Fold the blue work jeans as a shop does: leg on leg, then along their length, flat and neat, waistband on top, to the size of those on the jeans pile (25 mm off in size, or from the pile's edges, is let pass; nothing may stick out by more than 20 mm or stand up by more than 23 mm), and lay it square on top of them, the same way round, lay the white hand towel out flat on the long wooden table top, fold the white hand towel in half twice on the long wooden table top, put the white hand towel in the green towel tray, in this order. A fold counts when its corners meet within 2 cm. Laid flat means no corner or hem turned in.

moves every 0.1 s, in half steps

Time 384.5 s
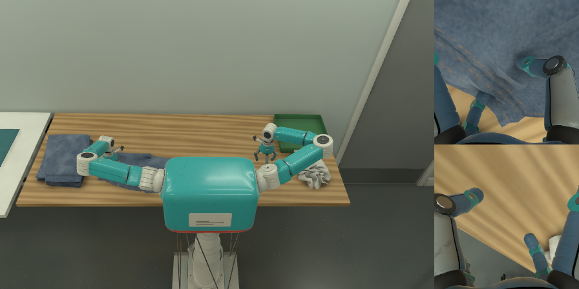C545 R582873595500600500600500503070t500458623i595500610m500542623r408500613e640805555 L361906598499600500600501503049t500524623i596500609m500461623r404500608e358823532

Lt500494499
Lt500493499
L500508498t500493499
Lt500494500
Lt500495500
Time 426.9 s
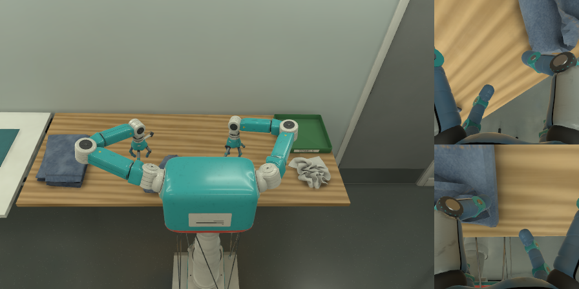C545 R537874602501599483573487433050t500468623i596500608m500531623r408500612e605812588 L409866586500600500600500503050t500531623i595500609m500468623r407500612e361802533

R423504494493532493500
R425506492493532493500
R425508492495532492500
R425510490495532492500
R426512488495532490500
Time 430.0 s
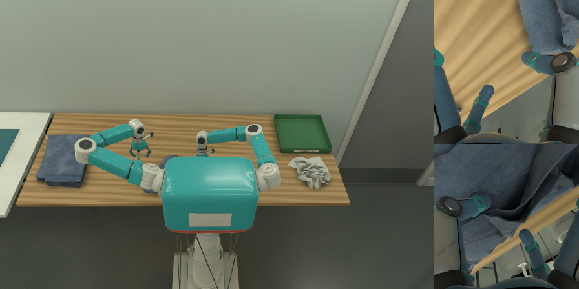C545 R493895585501594466502466406050t500468623i596500608m500532623r408500612e562827594 L409866586500600500600500503050t500531623i595500609m500468623r407500612e361802533

R501510476
R499508476
R498506476
R498502478
R498502482
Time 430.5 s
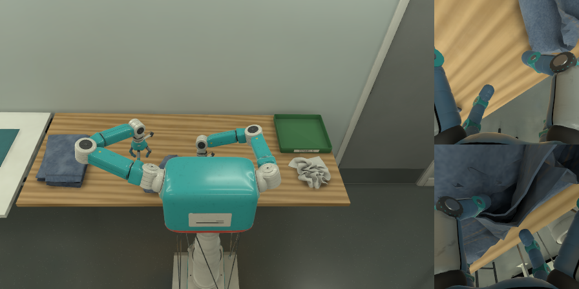C545 R493897579501594466502466406050t500468623i596500608m500532623r408500612e562828593 L409866586500600500600500503050t500531623i595500609m500468623r407500612e361802533

R499500486
R499500490t500501500
R499498494
hold
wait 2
R500496500t500503499i500500501m500496499
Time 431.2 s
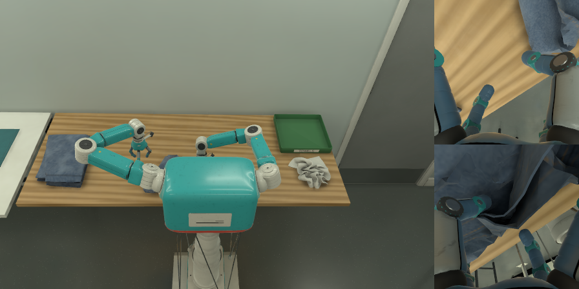C545 R492898578501594466502466406050t500468623i596500608m500532623r408500612e562828593 L409866586500600500600500503050t500531623i595500609m500468623r407500612e361802533

Rt500509497i497500503m500487496r498500498
R498494502t500502500i499500501m500497500r496500496
R498494502t500510497i498500502m500485495r498500498
R498494500t500499502i502500498m500501502r495500496
R500494500t500502502i502500498m500499502
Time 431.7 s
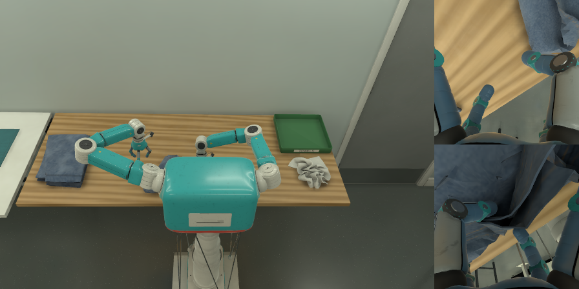C545 R492897578501594466502466406029t500477621i594500610m500519620r408500612e562828593 L409866586500600500600500503050t500531623i595500609m500468623r407500612e361802533

R500494502t500501502m500501503
R498494502t500504500m500497501
R498494500t500506500m500496500
R498494500t500507497i501500499m500490496r501500500
Rt500503500i502500498m500497500r500500499
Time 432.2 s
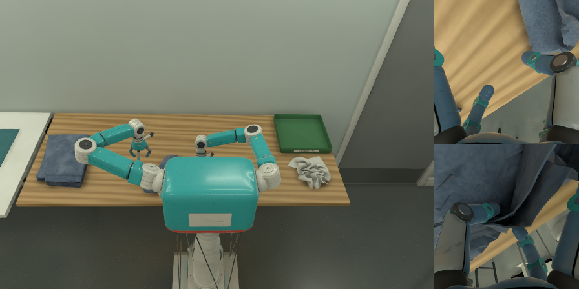C545 R492896579501594466502466406026t500480623i594500610m500519623r404500609e562827593 L409866586500600500600500503050t500531623i595500609m500468623r407500612e361802533

R500494500t500504498m500494497
R500494500t500513493i500500499m500482489r500500499
R498494502t500525484i498500502m500467475r501500501
Rt500525481i496500503m500468471r503500503
Rt500520485i495500503m500473476r504500503
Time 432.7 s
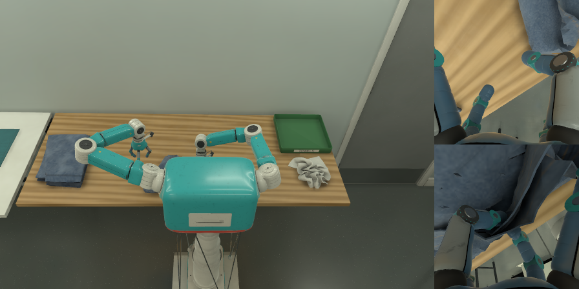C545 R491895580501594466502466406000t500492618i591500613m500505616r409500613e561827593 L409866586500600500600500503050t500531623i595500609m500468623r407500612e361802533

Ri495500503r504500503
Ri494500504r504500503
Rt500522483i494500503m500472475
Rt500523482i494500503m500472474
Rt500524482i494500503
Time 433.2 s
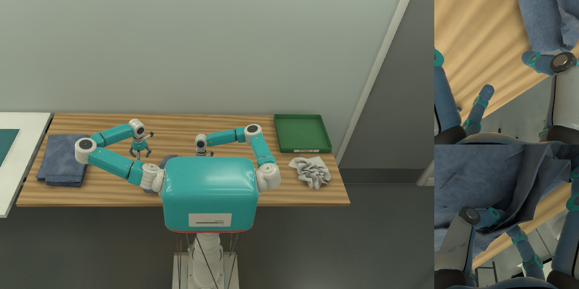C545 R491895580501594466502466406000t500492620i582500619m500504617r414500617e561827593 L409866586500600500600500503050t500531623i595500609m500468623r407500612e361802533

Rt500524481i495500503m500471472
Rt500525480m500470471
Ri496500502
Rt500525479
hold
hold
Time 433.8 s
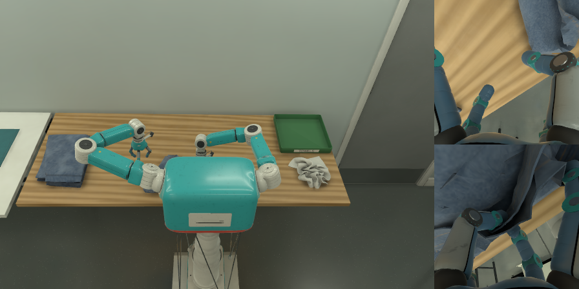C545 R491895580501594466502466406000t500493621i576500622m500504618r415500617e561827593 L409866586500600500600500503050t500531623i595500609m500468623r407500612e361802533

R502488502502502498500
R503474506506504497500
R503458512510508499500
R506446517514512499500
R509442525516516496500
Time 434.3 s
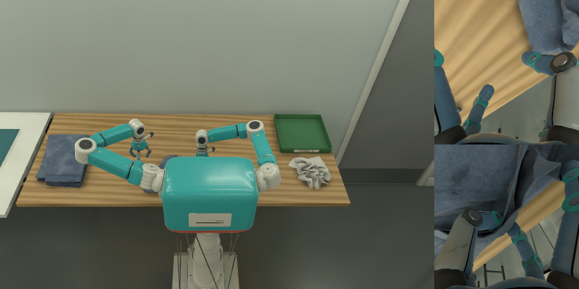C545 R492888582500596472496472404000t500493621i576500622m500504618r415500617e563820594 L409866586500600500600500503050t500531623i595500609m500468623r407500612e361802533

R511442533518520496500
R516446539516524498500
R521452544512526501500
R525458548510526501500m500470470
R527462549510528501500
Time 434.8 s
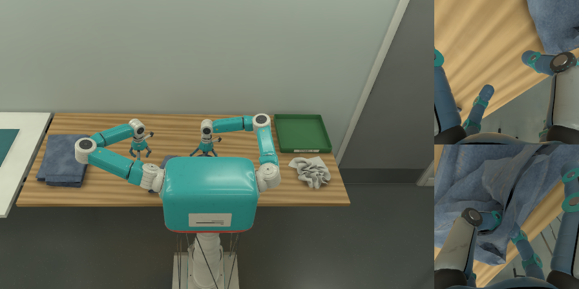C545 R498874595497599486472485405000t500492621i575500622m500504618r415500617e570809594 L409866586500600500600500503050t500531623i595500609m500468623r407500612e361802533

R527468549510528503500
R529474547510528503500
R531482545508528503500
R528492539506526503500e530488497
R530502539503528506500
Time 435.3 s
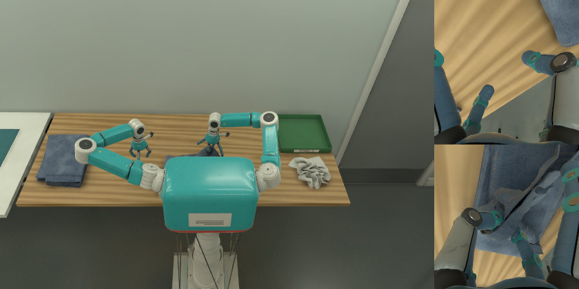C545 R505870607491599495449491414000t500492621i575500622m500504618r415500617e579804594 L409866586500600500600500503050t500531623i595500609m500468623r407500612e361802533

R532508537501528506500
R534516535499528508500
R534520535499528508500
R536524532497530508500
R533528529499528508500
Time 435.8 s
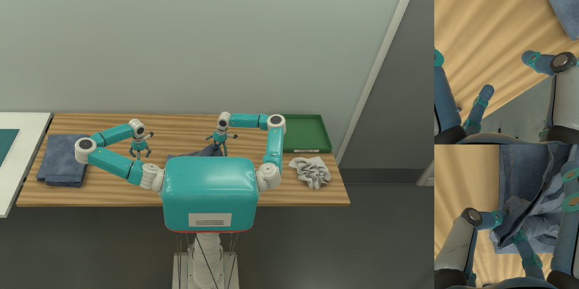C545 R514876617482598496429485431000t500492621i575500622m500504618r415500617e589808593 L409866586500600500600500503050t500531623i595500609m500468623r407500612e361802534

R533532529499528506500
R533532527499528506500
R533534525497528508500
R531538523495528509500
R528540521493526509500
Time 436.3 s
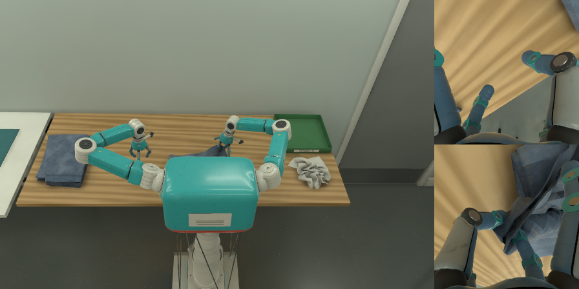C545 R522886624475597499415477452000t500492621i575500622m500504618r415500617e597815591 L409866586500600500600500503050t500531623i595500609m500468623r407500612e361802534

R526542517493524509500
R522540514495520507500
R517534510496516504500
R513524507498512504500
R508512503498508502500
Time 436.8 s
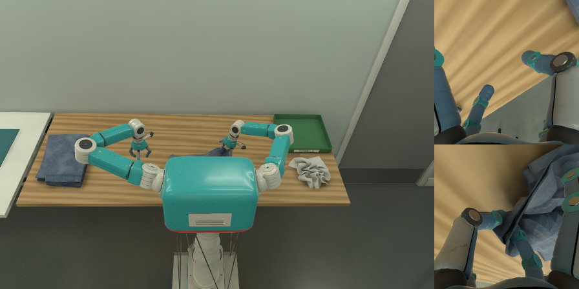C545 R527895628469595499410471467000t500492621i575500622m500503618r415500617e601822590 L409866586500600500600500503050t500531623i595500609m500468623r407500612e361802534

R506504501
hold
R500498498
hold
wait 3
R500500500500502504500
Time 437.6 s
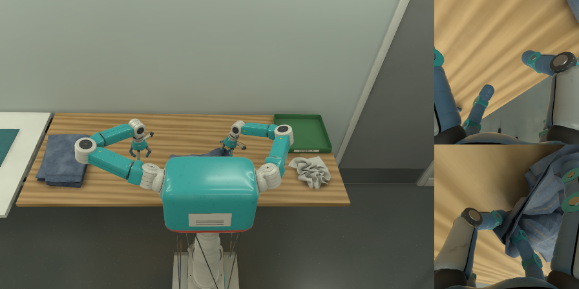C545 R527896628469595499410470468000t500492621i575500622m500503618r415500617e601823590 L409866586500600500600500503050t500531623i595500609m500468623r407500612e361802534

R500504500501502506500
R502510500501500510500
R500512500499500514500
R500514500499502514500
R500512500501502512500
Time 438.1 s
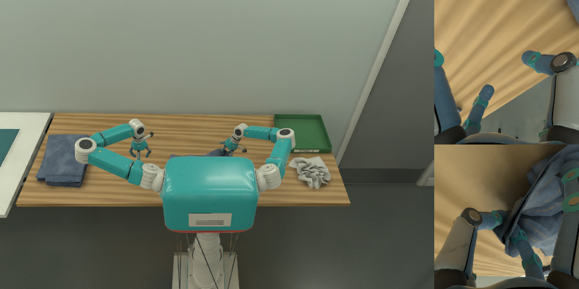C545 R527900628459591499413461469000t500492621i575500622m500503618r415500617e604827588 L409866586500600500600500503050t500531623i595500609m500468623r407500612e361802534

R500508500501500510500
R500506500
R500502500500500504500
hold
hold
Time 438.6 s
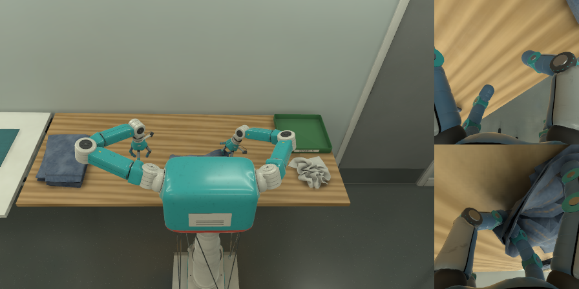C545 R527901629455590499415457469000t500492621i575500622m500503618r415500617e605830587 L409866586500600500600500503050t500531623i595500609m500468623r407500612e361802534

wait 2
Rt500522482i502500499m500474476r499500499
Rt500507493i511500494m500491492r496500497
Rt500491501i512500494m500512503r493500495
Rt500486502i515500491m500519505r492500494
Rt500485503i513500490m500521506
Rt500492502i512500489
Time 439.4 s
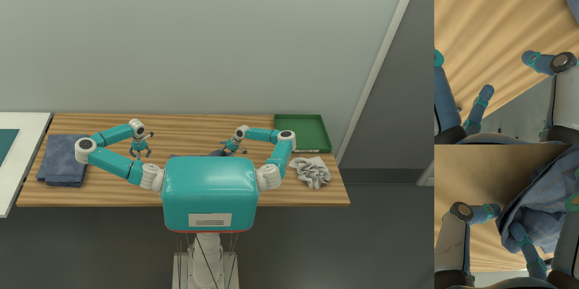C545 R527901629456590499415458469026t500479622i592500613m500518622r409500613e605830587 L409866586500600500600500503050t500531623i595500609m500468623r407500612e361802534

Ri504500496m500505502r497500497
Rt500501500m500501500r497500497
Ri502500498m500499500r497500497
Ri502500498
Ri502500498
hold
Ri502500498
Ri504500496
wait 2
R504498500
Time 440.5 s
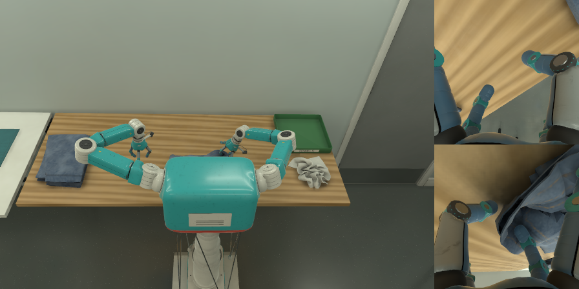C545 R527901629455590499415458469032t500477623i592500612m500523623r409500613e605830587 L409866586500600500600500503050t500531623i595500609m500468623r407500612e361802534

R512496499i502500498
R522494500500500498500
R532490501i504500496
R545484503
R555476506
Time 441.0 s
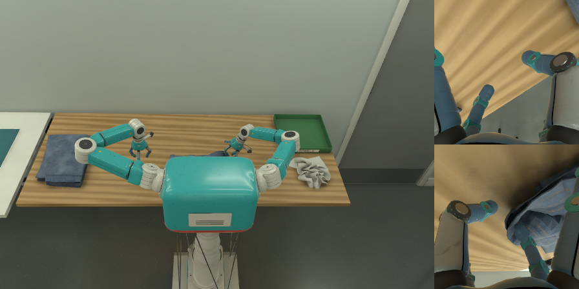C545 R535899629456590499415458469032t500477623i592500612m500523623r409500613e610828585 L409866586500600500600500503050t500531623i595500609m500468623r407500612e361802534

R549468507500498498500
R533462507500494498500
R517462508502490496500
R505466510501486492500
R499468510503482490500
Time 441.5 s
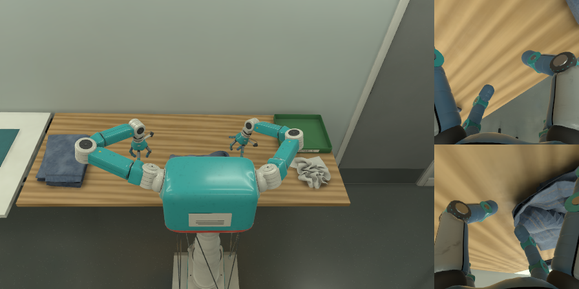C545 R542890632461592496416462461032t500477623i592500612m500523623r409500613e613823584 L409866586500600500600500503050t500531623i595500609m500468623r407500612e361802534

R497470508503482490500i502500498
R497470508503482490500
R497470508503482490500i504500496
R495470511503482490500
R495472511503482490500
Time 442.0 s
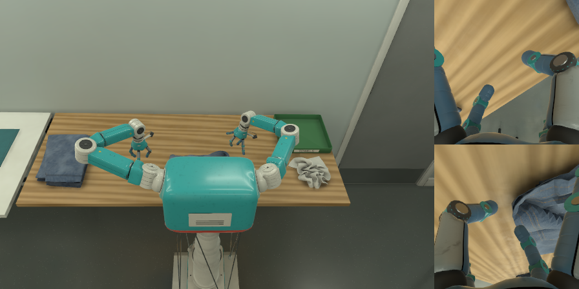C545 R541883634471595493421472446032t500477623i592500612m500523623r409500613e608819587 L409866586500600500600500503050t500531623i595500609m500468623r407500612e361802534

R493472511503482490500
R491474511503482490500
R491476511503482490500
R491478511503482490500
R491482511503484492500
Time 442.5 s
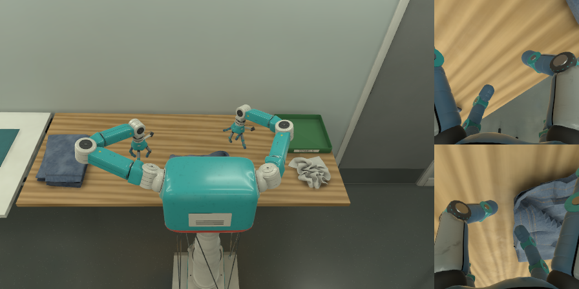C545 R539878638481598491429480433032t500477623i592500612m500523623r409500613e600815590 L409866586500600500600500503050t500531623i595500609m500468623r407500612e361802534

R491484509501488492500
R493488507501492494500
R496490504502494496500
R498494500
hold
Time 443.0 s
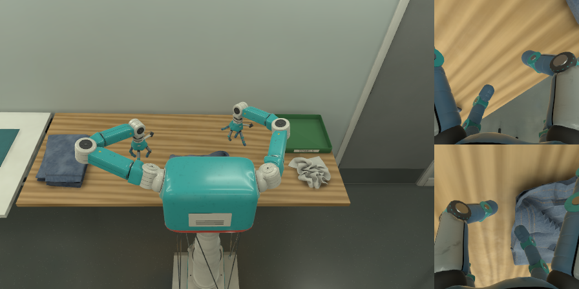C545 R538876639486599491432483428032t500477623i592500612m500523623r409500613e595813592 L409866586500600500600500503050t500531623i595500609m500468623r407500612e361802534

hold
R508496499t500495500m500505500 L506498503500504498500
R518494498502500500500t500491500m500509500 L515498510498508498500
R532494497502500498500 L528498519498512496500e510506535
R546492495502500496500 L539498526497516494500e515508547
R558490494503500494500 L550502533495520492500e520518560
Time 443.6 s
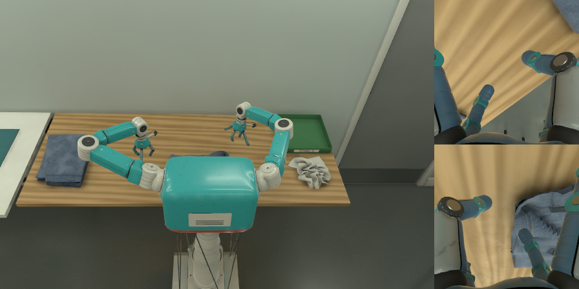C545 R544875639487599492432485428049t500469623i592500612m500531623r409500613e600812590 L415866590502600498600497494050t500531623i595500609m500468623r407500612e363803540

R565488491505500493500 L556504538493524493500e527520570
R567490489503500494500 L560504540493528493500e532524571
R567490485503498494500 L560506540495528490500e535524567
R564490481503498494500 L560508540495526490500
R564492481503500494500 L560508540493526491500
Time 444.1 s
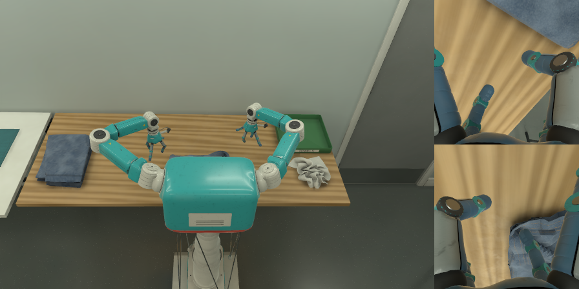C545 R560873636493600496432492427050t500468623i592500612m500532623r409500613e613809583 L429868600508599491596490473050t500531623i595500609m500468623r407500612e372810559

R564492481503500494500 L563508542493526491500
R564494479503500494500 L563512542495526490500
R562494477503500494500 L560514540495526490500
R562494477503500494500 L560516540497526488500
R560496476e538488464 L562520540497526488500
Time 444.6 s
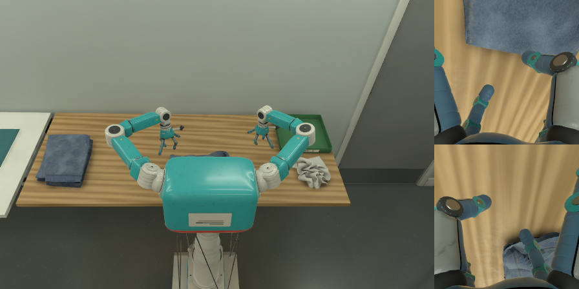C545 R578872631499600499431499427050t500468623i592500612m500532623r409500613e624806575 L446872611513597482585479451050t500531623i595500609m500468623r407500612e386817574

R559498472e538488462 L562524540497524488500
R559496470e540492458 L562530540497524488500
R559496466e539490454 L562534540499524488500
R554496462 L560536538499524488500
R550496463 L556534536499522488500
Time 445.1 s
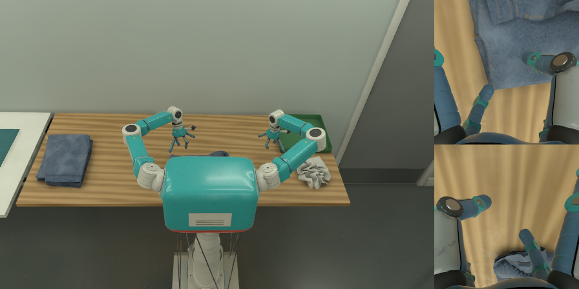C545 R595872623500600500431500427050t500468623i592500612m500532623r409500613e635803563 L465881623520595474567468433050t500531623i595500609m500468623r407500612e405825585

R543498465500500500500 L547532529499518490500
R533498472 L539526524499514492500
R522498480 L528518517499510494500
R515496486 L517510510500508496500
R509496491 L509504505
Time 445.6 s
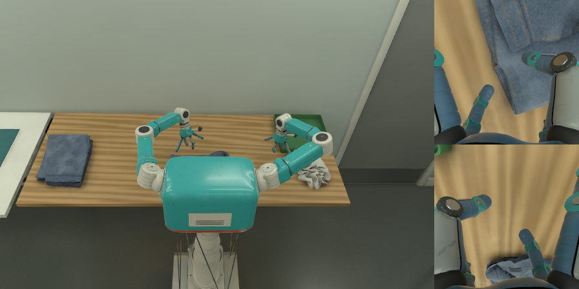C545 R603872616500600500431500427050t500468623i592500612m500532623r409500613e640802555 L474888629523593470555462426050t500531623i595500609m500468623r407500612e419830588

hold
R500498498 L500496498
hold
hold
L502500498500502500500
